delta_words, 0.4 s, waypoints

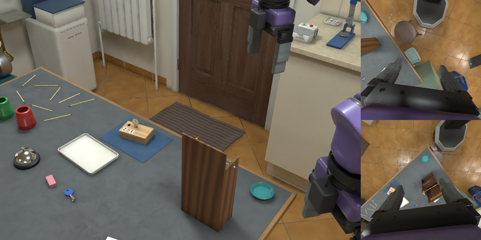R 195 399 787, 0 100 0, 39 0 -92, 91. L 223 475 358, 0 100 0, 22 0 -98, 94. Camera 1672, 0 59 81, 100 -1 0

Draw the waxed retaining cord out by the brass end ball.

R left 59 down 36 away 5 tipnear 3 ccw 33 tipleft 1 close 3 L right 0
